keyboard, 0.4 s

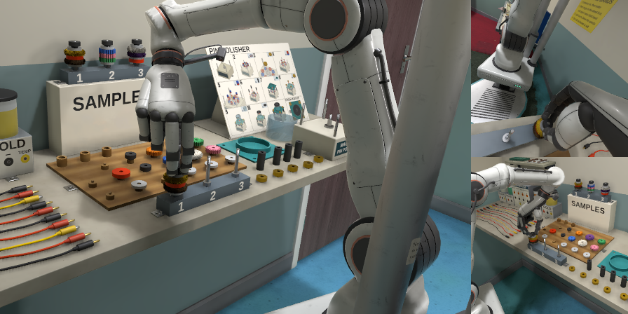R -80 368 885, 4 100 0, 13 -1 -99, 15, tips 14 47 176, 33 79 177, 8 86 178, -15 61 79, -31 59 72. Base. Camera 463, 4 36 93, 100 -10 0

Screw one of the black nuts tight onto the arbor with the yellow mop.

> q11 z5 thumb -13 -25 7 index 3 11 4 middle 2 17 7
